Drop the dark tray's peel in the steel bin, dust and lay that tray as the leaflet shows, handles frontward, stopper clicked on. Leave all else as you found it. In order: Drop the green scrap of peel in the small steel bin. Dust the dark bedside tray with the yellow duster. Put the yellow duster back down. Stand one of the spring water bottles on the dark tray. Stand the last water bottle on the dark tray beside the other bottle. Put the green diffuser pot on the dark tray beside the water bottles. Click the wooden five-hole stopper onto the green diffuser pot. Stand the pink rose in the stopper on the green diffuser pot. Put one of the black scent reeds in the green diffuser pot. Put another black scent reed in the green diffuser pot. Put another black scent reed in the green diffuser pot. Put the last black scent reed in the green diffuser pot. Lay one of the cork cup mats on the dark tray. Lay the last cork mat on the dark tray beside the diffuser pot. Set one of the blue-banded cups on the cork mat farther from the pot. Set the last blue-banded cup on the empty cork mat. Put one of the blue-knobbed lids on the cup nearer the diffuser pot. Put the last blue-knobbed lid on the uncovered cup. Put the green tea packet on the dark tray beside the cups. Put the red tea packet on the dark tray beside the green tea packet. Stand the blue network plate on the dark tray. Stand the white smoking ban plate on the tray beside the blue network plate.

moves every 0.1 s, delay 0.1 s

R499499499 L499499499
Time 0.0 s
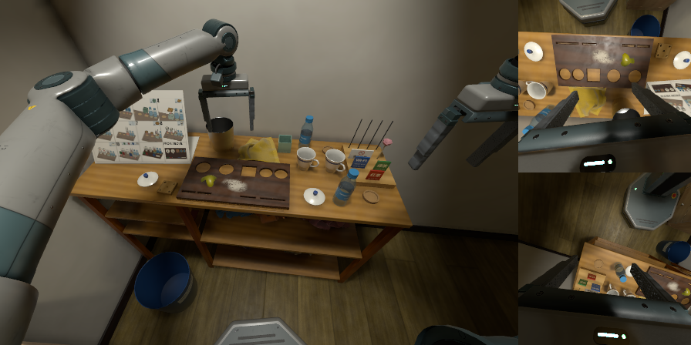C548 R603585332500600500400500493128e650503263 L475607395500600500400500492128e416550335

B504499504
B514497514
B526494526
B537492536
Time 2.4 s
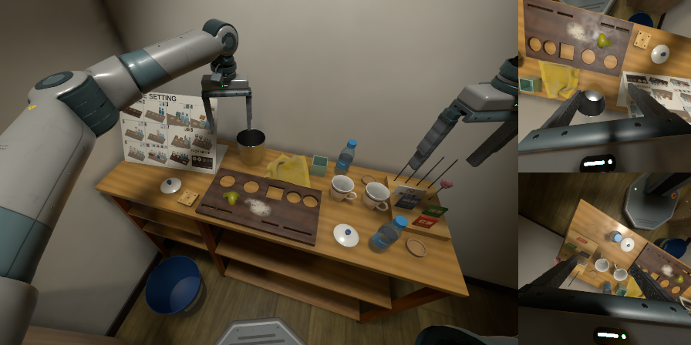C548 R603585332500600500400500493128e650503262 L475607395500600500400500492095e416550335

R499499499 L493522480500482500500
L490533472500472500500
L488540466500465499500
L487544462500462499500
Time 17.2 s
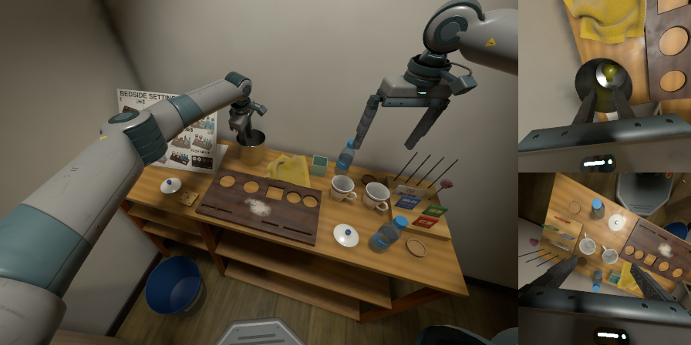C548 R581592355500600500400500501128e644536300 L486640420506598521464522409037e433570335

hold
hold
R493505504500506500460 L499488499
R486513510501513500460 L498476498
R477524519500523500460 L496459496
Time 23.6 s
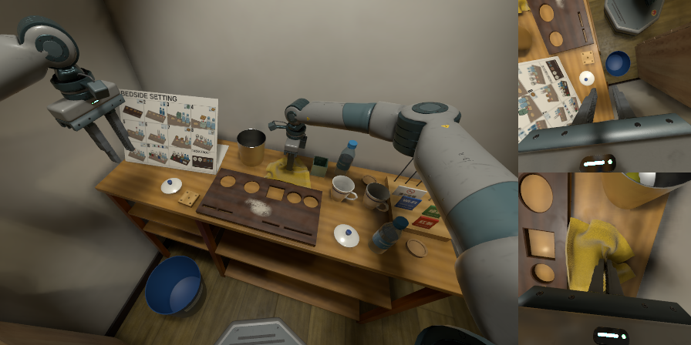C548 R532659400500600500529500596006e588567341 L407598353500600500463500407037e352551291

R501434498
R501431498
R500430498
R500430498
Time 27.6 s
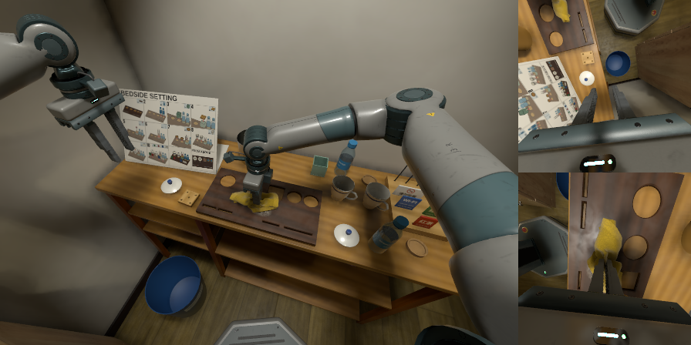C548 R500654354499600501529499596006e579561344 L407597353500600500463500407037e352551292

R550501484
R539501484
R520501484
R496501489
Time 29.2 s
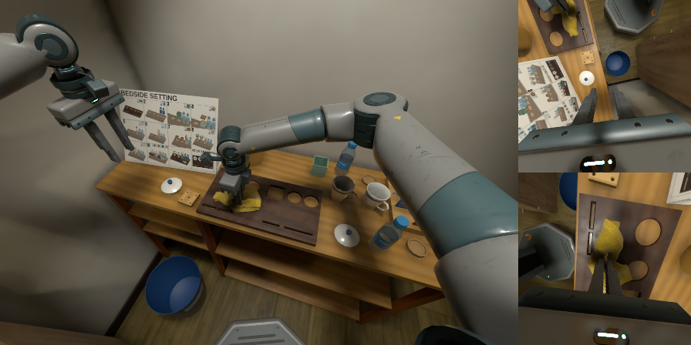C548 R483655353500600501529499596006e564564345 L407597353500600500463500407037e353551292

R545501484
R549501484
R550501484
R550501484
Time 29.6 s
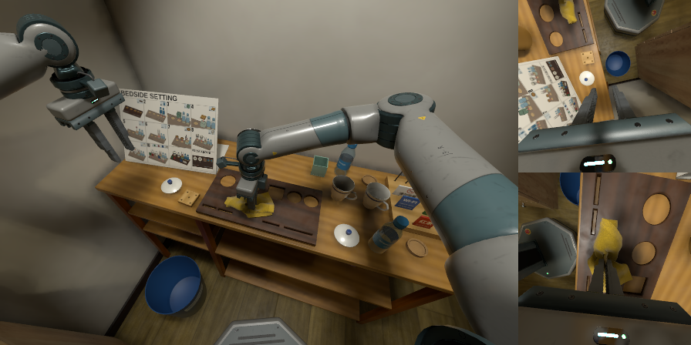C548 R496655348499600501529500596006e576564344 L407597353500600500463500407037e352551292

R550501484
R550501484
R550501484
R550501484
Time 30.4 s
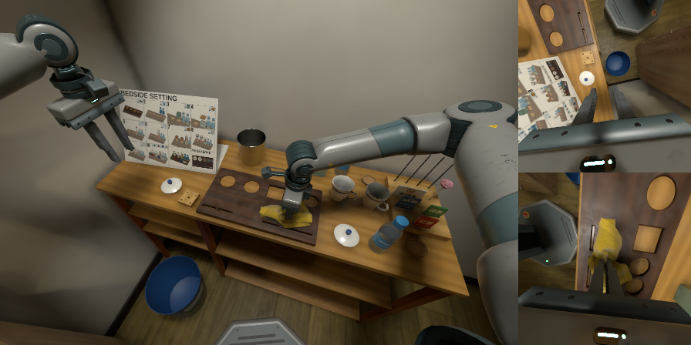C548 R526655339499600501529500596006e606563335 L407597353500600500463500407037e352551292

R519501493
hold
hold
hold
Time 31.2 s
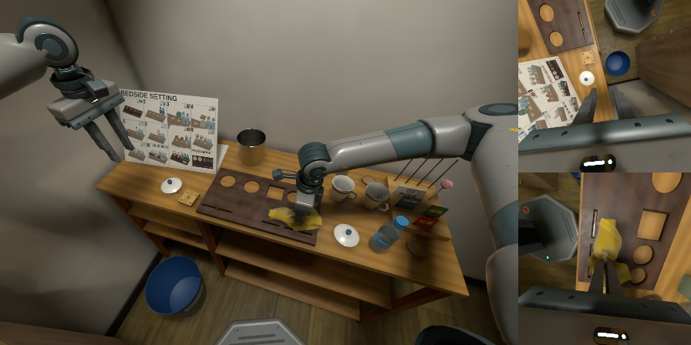C548 R532653337500600500529500596006e613562331 L407597353500600500463500407037e352551292

R501443501
R500436509
R500438520
R500451537
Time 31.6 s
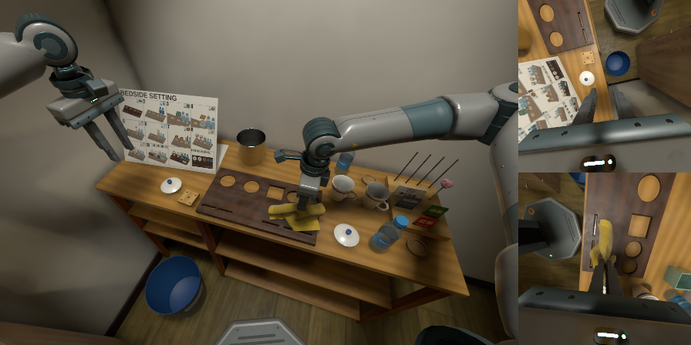C548 R532635339500600500529500596006e615552330 L407597353500600500463500407037e352551292

R500467552e489482505
R500483563500499500500e485490508
R500492568
R500497570
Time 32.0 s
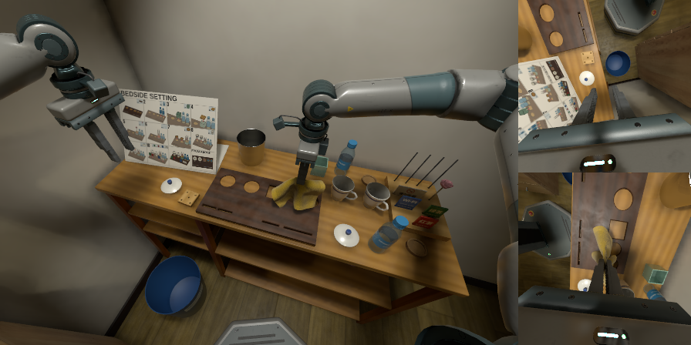C548 R532625356500600499529501596006e613545331 L407597353500600500463500407037e352551292

R500499570
R500500570
R501503569
R501514565
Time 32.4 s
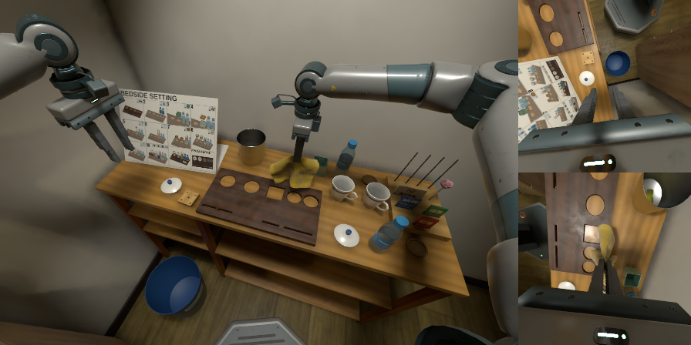C548 R532625380500600499529501596006e605545335 L407597353500600500463500407037e352551292

R501528558
R501545542
R501559525e476534508
R502566511e482536505
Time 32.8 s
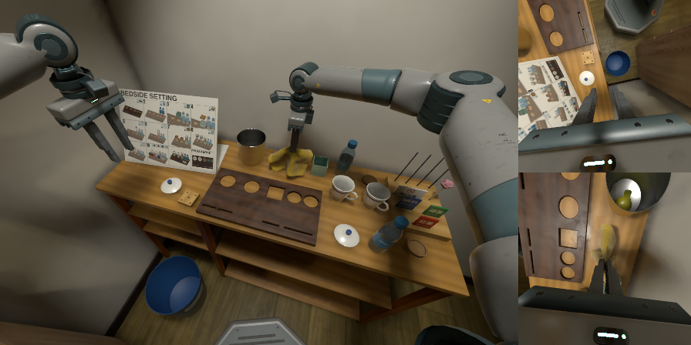C548 R532634398500600499529501596006e594552340 L407597353500600500463500407037e352551291

R501566503
R502555500
R501541498
R501523499
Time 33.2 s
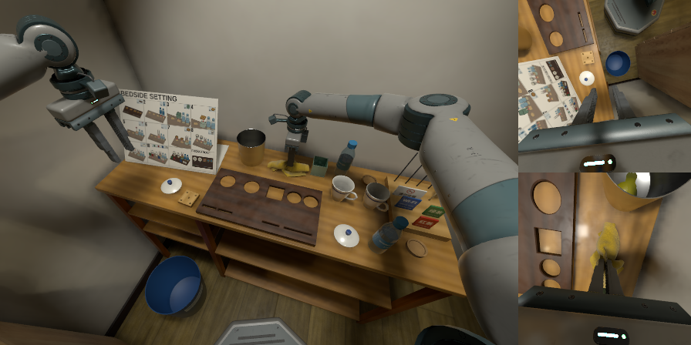C548 R532655400500600500529500596006e589563341 L407597353500600500463500407037e352551291

R501511498
hold
hold
hold
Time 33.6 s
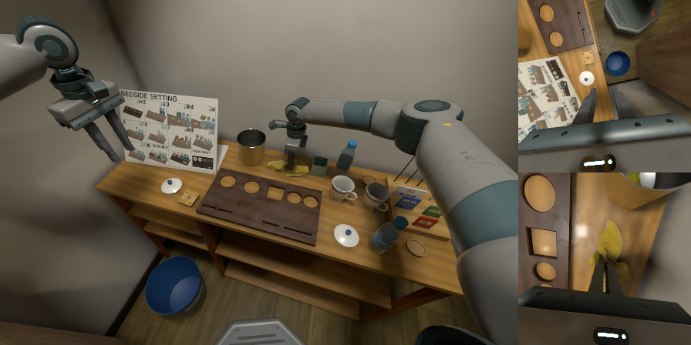C548 R532659400500600500529500596006e589566341 L407597353500600500463500407037e352551292

R501499499
R501499499
hold
hold
R501500499500500500540
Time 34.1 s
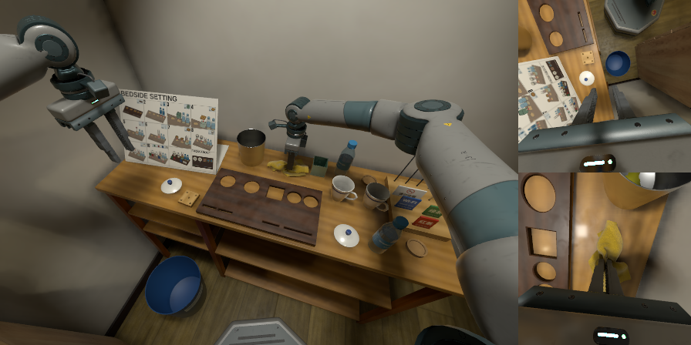C548 R532659400500600500529500596006e589566341 L407597353500600500463500407037e352551292

R501500499500500500540
R501500499500500500526
hold
hold
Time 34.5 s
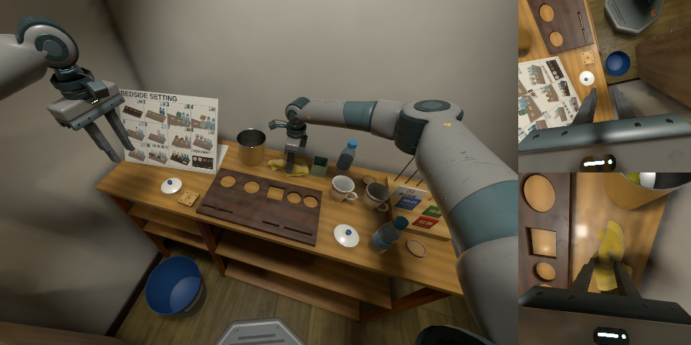C548 R532659400500600500529500596046e588566341 L407597353500600500463500407037e352551291

hold
hold
R501490499
R501479498
R503461498
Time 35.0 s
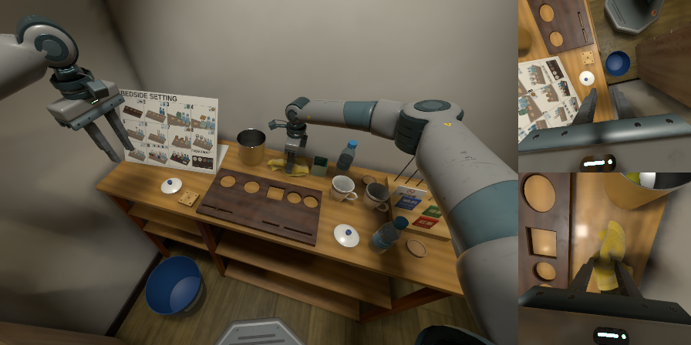C548 R532659400500600500529500596050e589566341 L407597353500600500463500407037e352551291

R506449495500499499500
R517445490499493497500
R529448484499486495500
R541456480498481494500
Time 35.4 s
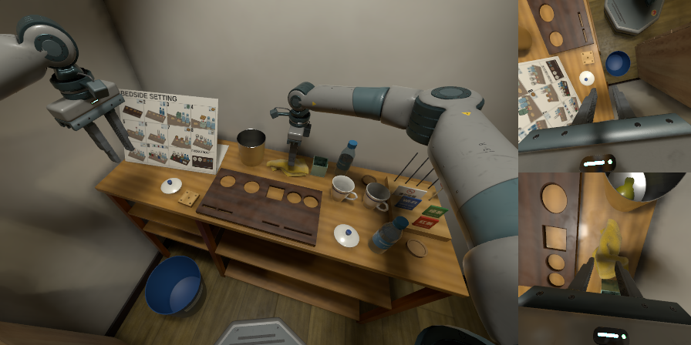C548 R534644399501600500526499596050e593558340 L407597353500600500463500407037e352551291

R549462478498478493500
R554467482498478493500
R556468487499478492500
R557469495500478492500
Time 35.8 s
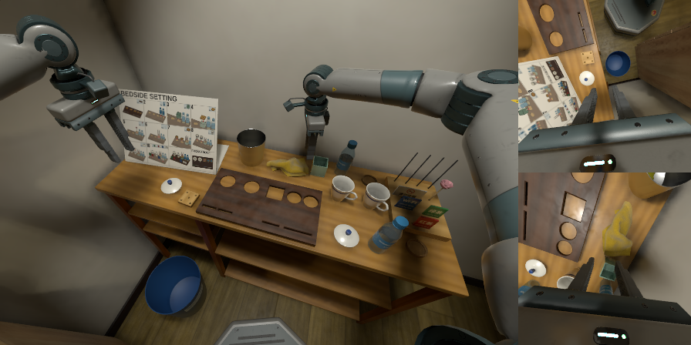C548 R548631392509600500503499600050e605549336 L407597353500600500463500407037e352551291

R558469502500477492500e525479484
R558470508501477492500
R558471513502478493500
R558475516502479493500
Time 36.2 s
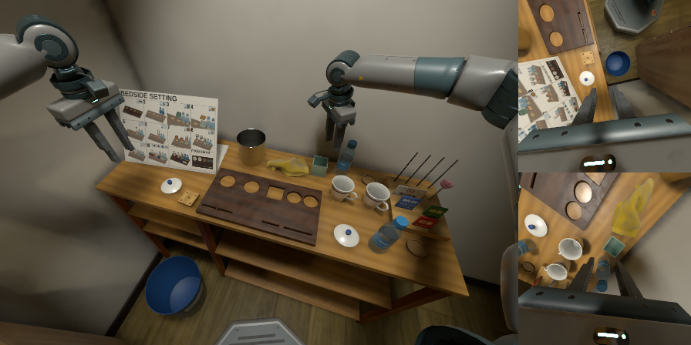C548 R567620393517598504477500597050e615542329 L407597353500600500463500407037e352551291

R556482516502480493500
R545495513502485495500
R530506509501491497500
R517509504
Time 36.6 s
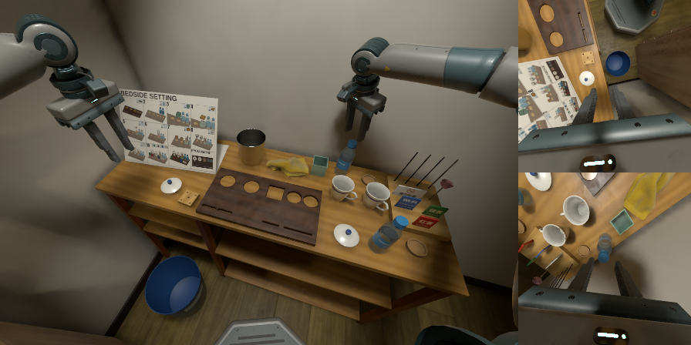C548 R585614398522597511455500590050e623539324 L407597353500600500463500407037e352551292

hold
hold
R500499499
hold
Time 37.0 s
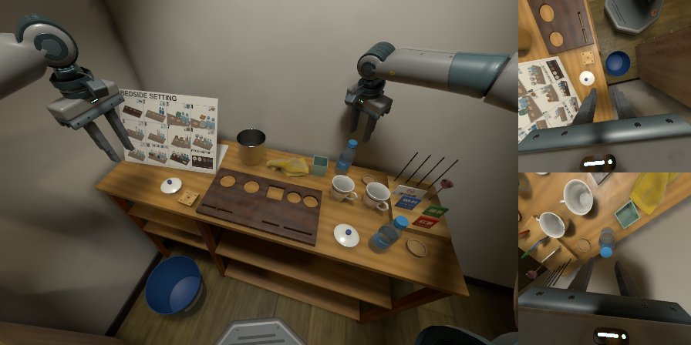C548 R589617399523597512453500588050e624540323 L407597353500600500463500407037e352551291

hold
hold
hold
R499499499
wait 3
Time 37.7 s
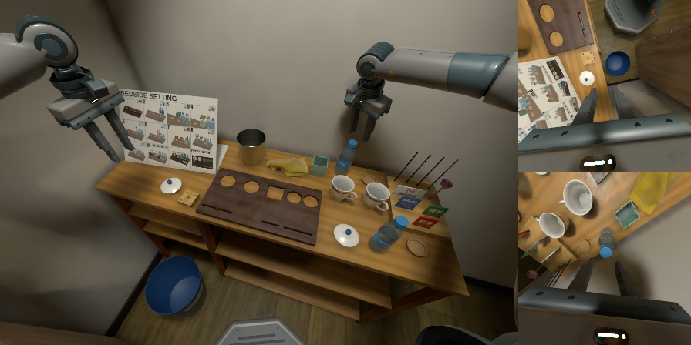C548 R589616399523597512453500588050e624540323 L407597353500600500463500407037e352551291

R495503496500500500503
R491508494
R490516493
R492522495
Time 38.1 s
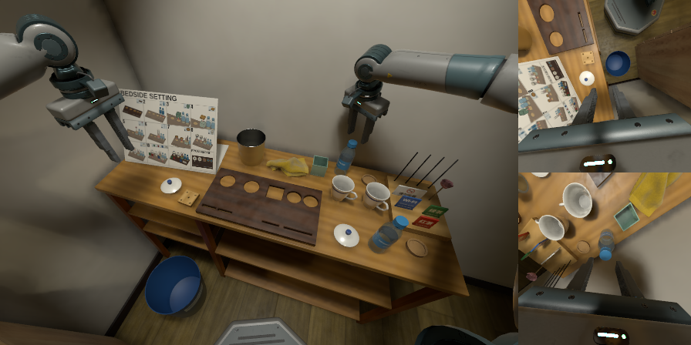C548 R587618399523597512453500588053e624541323 L407597353500600500463500407037e352551292

R495523496
R498520498
R500512498
R500505499
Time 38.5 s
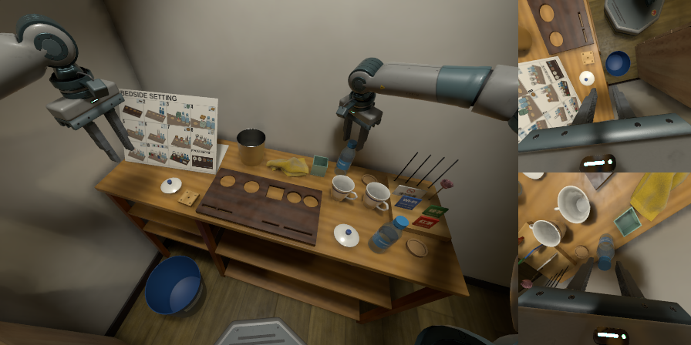C548 R586626398523597512453501588053e623544324 L407597353500600500463500407037e352551291

hold
hold
hold
R500499499501500500473
hold
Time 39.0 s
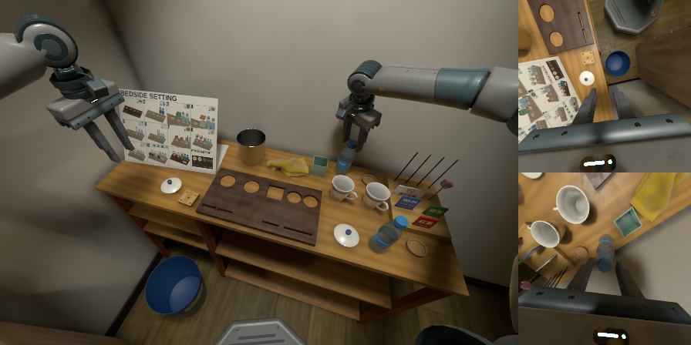C548 R586626398523597512453500588053e623545324 L407597353500600500463500407037e352551292

hold
hold
R500493499
R500483499500500500494
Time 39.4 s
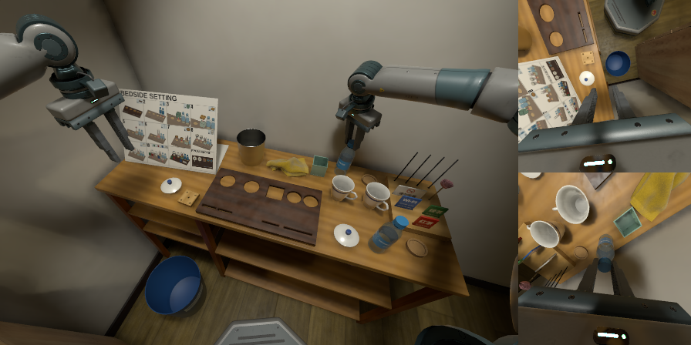C548 R586626398523597513453500588030e623545324 L407597353500600500463500407037e352551291

R498467498e497484501
R494451495e496475500
R485443490
R473444484
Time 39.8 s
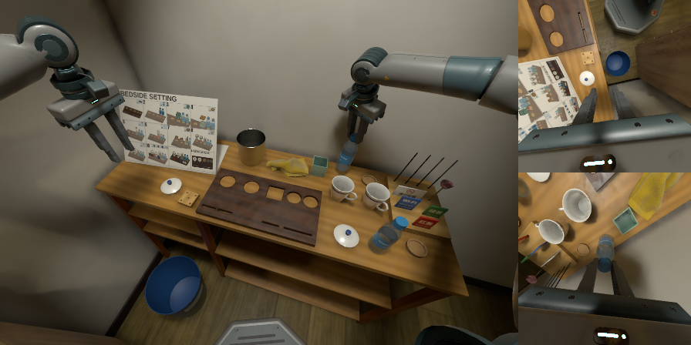C548 R585616397523597512453500588030e623541323 L407597353500600500463500407037e352551291

R461456478
R451474473
R446490469
R443501466
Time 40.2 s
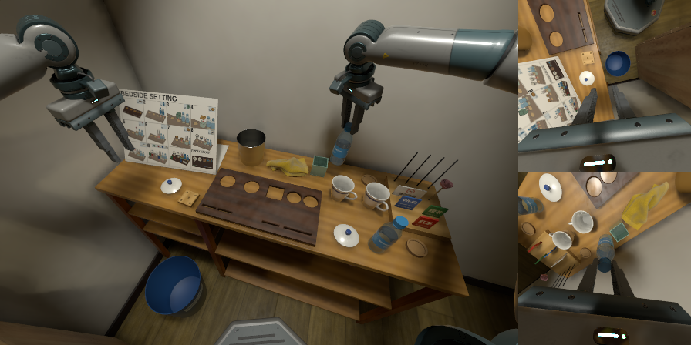C548 R572603390523597513453500588030e620533324 L407597353500600500463500407037e352551291

R443505465e472496517
R443508462
R445509460
R447509458
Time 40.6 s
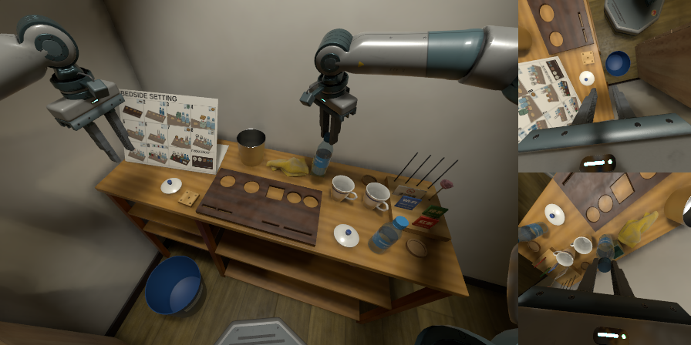C548 R553605379523596513453500588030e613531329 L407597353500600500463500407037e352551291

R451515459
R456523462
R466530470
R480531481
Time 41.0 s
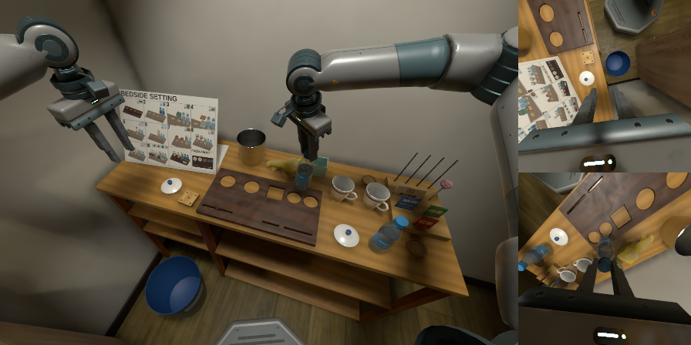C548 R536612366523596513453500588030e603533334 L407597353500600500463500407037e352551292

R491525490e488513507
R498514495
R500505497500500500500
hold
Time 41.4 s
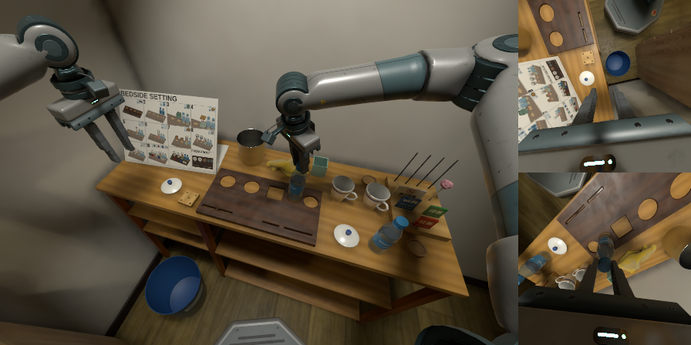C548 R533620362523597513453500588030e599537337 L407597353500600500463500407037e352551291

hold
hold
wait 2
R502498499
hold
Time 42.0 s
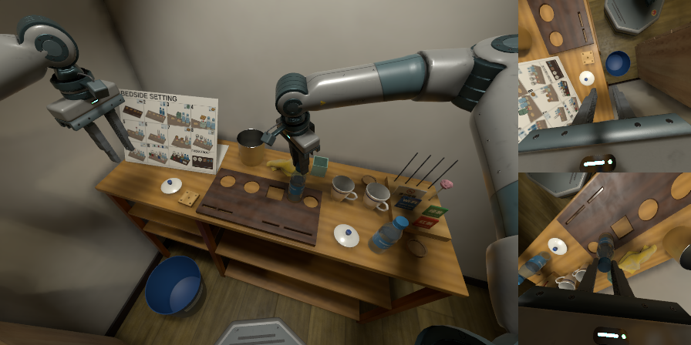C548 R533620362523597512453500588030e598537337 L407597353500600500463500407037e352551291

hold
hold
R501499499
R501501500
R501503500
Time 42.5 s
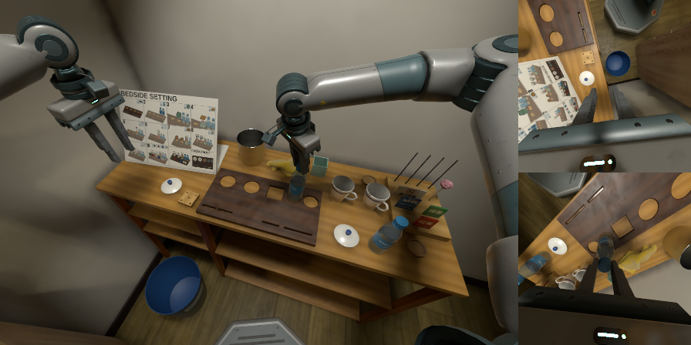C548 R533620362523597512453500588030e599537337 L407597353500600500463500407037e352551291

R501505499
R501505499
R501506499
R501505499
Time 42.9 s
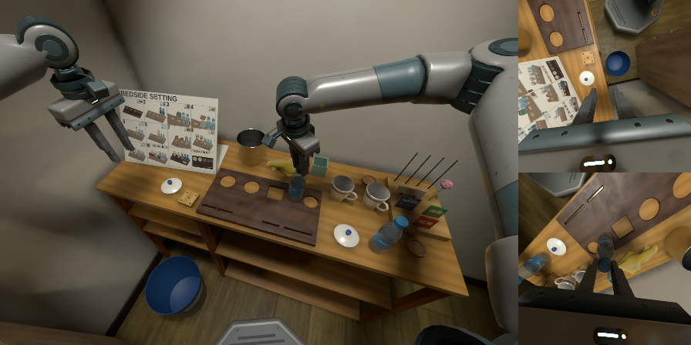C548 R533622362523597512453500588030e599538337 L407597353500600500463500407037e352551291

R501506499
R501506499
R501505499
hold
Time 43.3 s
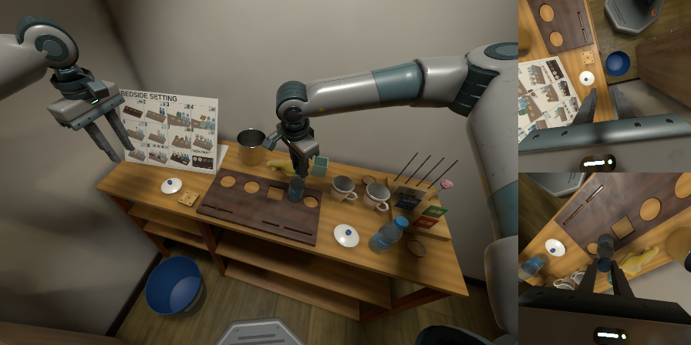C548 R533625363523597512453500588030e599540337 L407597353500600500463500407037e352551291

hold
R501498499
hold
hold
hold
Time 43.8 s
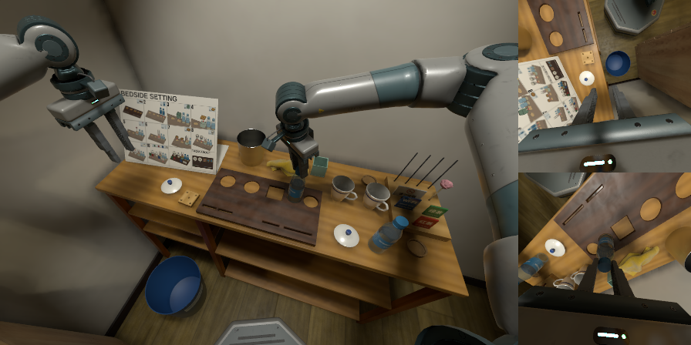C548 R533625363523596513453500588030e598540338 L407597353500600500463500407037e352551292

hold
R501499499500500500514
hold
hold
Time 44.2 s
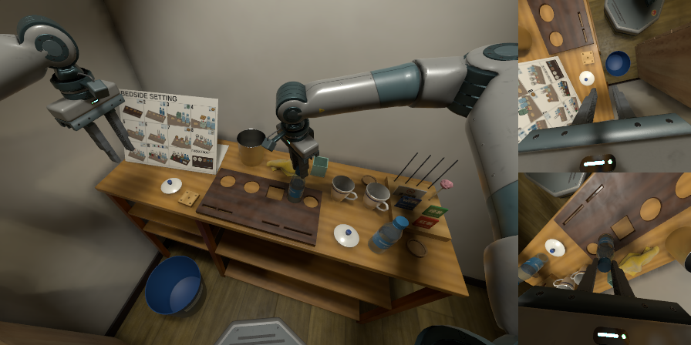C548 R533625363523597512453500588043e599540337 L407597353500600500463500407037e352551291

hold
hold
hold
hold
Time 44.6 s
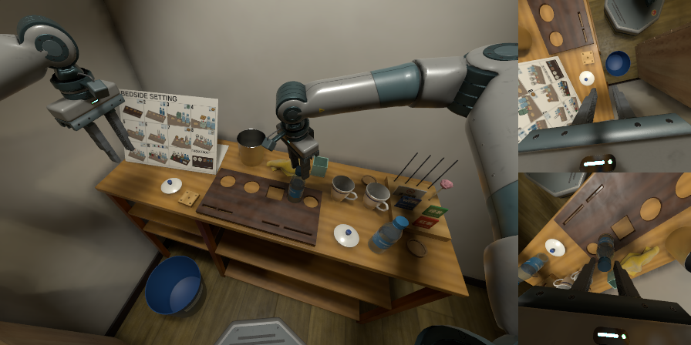C548 R533625363523597512453500588044e599540338 L407597353500600500463500407037e352551291

hold
hold
R500489499500500500508
R502478498
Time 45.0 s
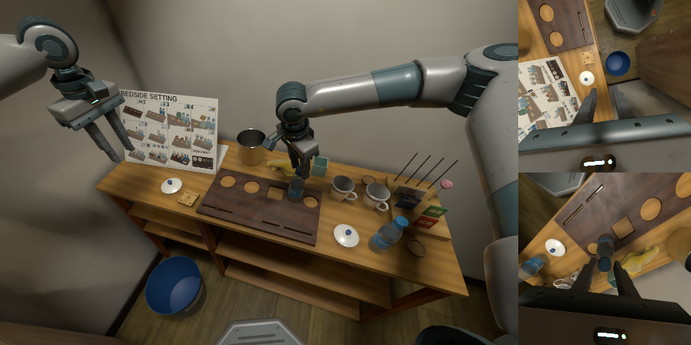C548 R533625363523597512453500588046e599540338 L407597353500600500463500407037e352551291

R509463493500500501500
R519455486
R533461477499500503500
R545474469497500505500
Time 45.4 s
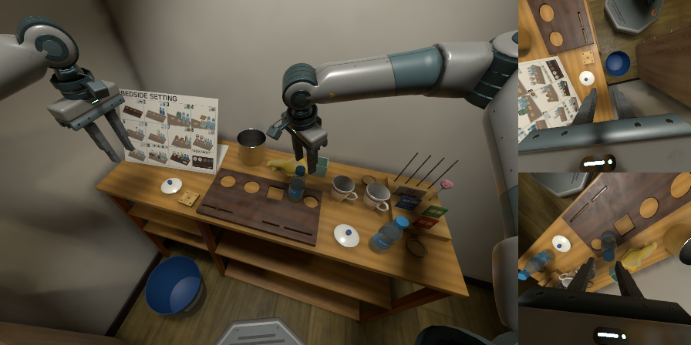C548 R535615361522597512453500588052e602535335 L407597353500600500463500407037e352551291

R553490464496500506500e563499462
R557498462496500506500
R557504461497501506500
R557506460496501505500
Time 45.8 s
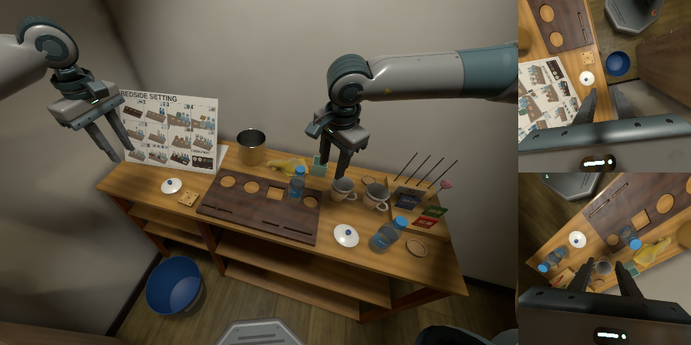C548 R553609349516598509452499588052e621533323 L407597353500600500463500407037e352551292

R556507460496500505500
R556507460496500505500
R556507460496500506500
R556508460497500506500
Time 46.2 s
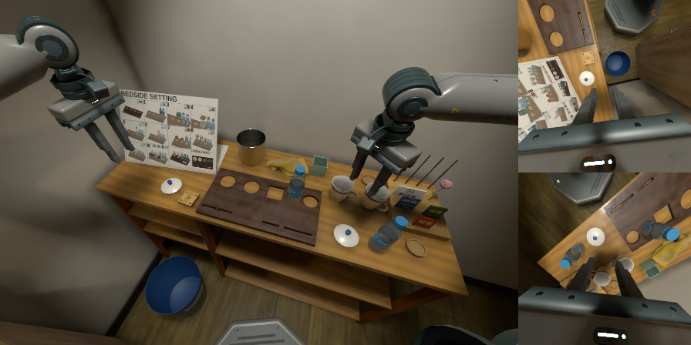C548 R570611338510599506453500588052e642539305 L407597353500600500463500407037e352551292

R556509461497500506500
R553510463497500505500
R544511469497500504500
R532510476
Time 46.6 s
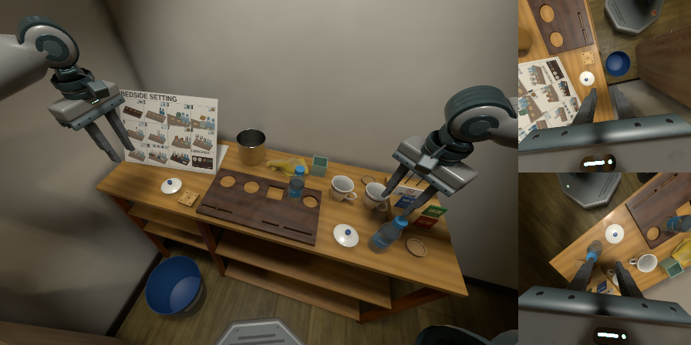C548 R590615324502600502453499588052e658547279 L407597354500600500463500407037e351551292

R518507486
R508503493499500500500
hold
hold
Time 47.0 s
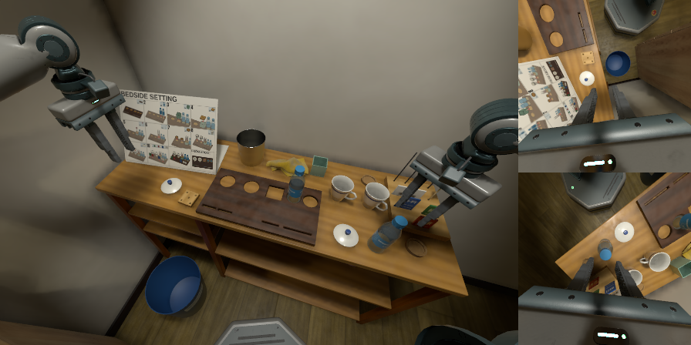C548 R597617320500600501453500588052e663550266 L407597354500600500463500407037e352551292

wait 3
R499499499
hold
hold
R494503497
R489507494
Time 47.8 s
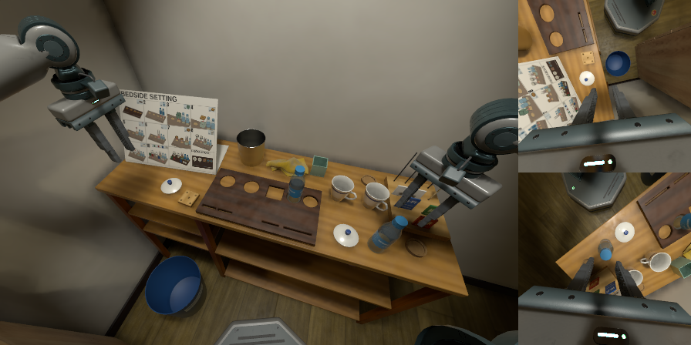C548 R597617320500600500453500588052e663550266 L407597354500600500463500407037e352551292

R488516494
R491523495
R495523497
R498519498
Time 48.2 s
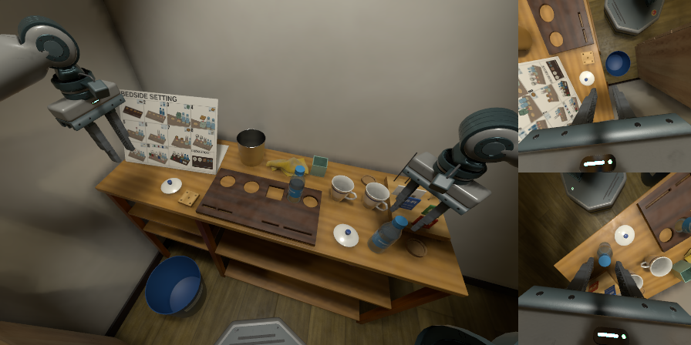C548 R593622318500600500453500588052e662551268 L407597354500600500463500407037e352551292

R499511498
hold
hold
hold
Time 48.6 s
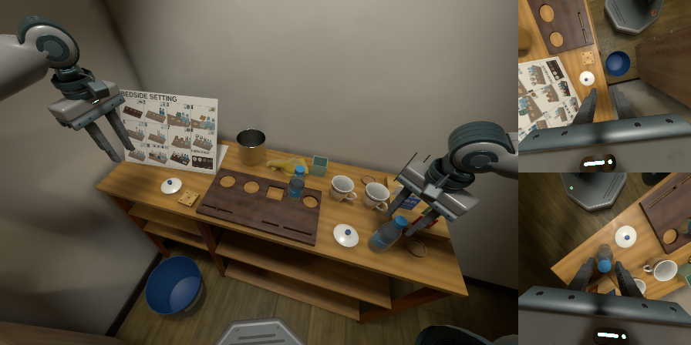C548 R593627318500600500453500588052e662552269 L407597354500600500463500407037e352551292

hold
R500500499500501500474
hold
hold
R500499499500500500500
